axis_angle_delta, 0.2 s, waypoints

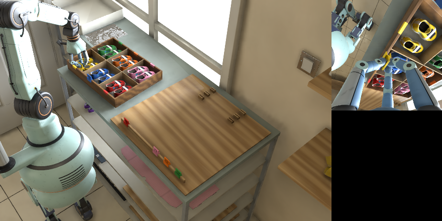R 151 -324 940, -7 -5 -100, 6 -100 5, 1, tips 0 -10 145, 5 4 143, -4 7 146. Base. Camera -1265 308 2144, 54 -45 -71, -63 -77 1

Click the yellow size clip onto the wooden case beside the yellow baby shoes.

position: 5.1 -0.2 -0.3; rotation: 0.13 -0.98 -0.14 1.1; gripper: 2.7; thumb: 0.0 2.4 -1.5; index: -2.6 -1.6 -2.3; middle: 2.7 -2.1 -2.8
base: -0.1 0.0 0.0
